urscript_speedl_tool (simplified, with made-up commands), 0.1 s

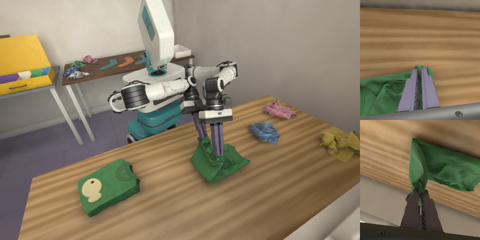R 74 514 578, 22 64 -74, 87 22 44, 7. L 120 511 478, 4 84 -54, -87 -24 -44, 7. Base. Camera 1450, -3 59 81, 100 6 0

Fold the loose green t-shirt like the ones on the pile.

right: speedl(in_tool([0.005, -0.050, 0.011, 0.06, 0.02, 0.07]), a=5)
right: rq_move(242)
left: speedl(in_tool([-0.002, 0.057, 0.013, -0.06, 0.00, 0.11]), a=5)
left: rq_move(242)
set_base([0.000, 0.000, 0.08])
